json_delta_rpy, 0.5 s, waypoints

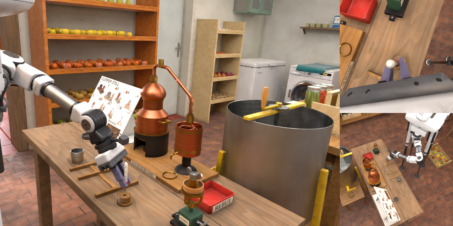R 530 -246 72, 0 -51 -86, -100 0 0, 16. Base. Camera -240 -615 567, 92 28 -28, 31 -95 6

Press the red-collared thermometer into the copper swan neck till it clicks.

{"arm": {"position": {"x": 114.6, "y": 7.0, "z": 153.7}, "rotation": {"roll": -0.1, "pitch": -0.3, "yaw": 22.1}, "grip": 0.00}, "base": {"forward": 0.1, "left": 0.2, "turn_left": 0.0}}
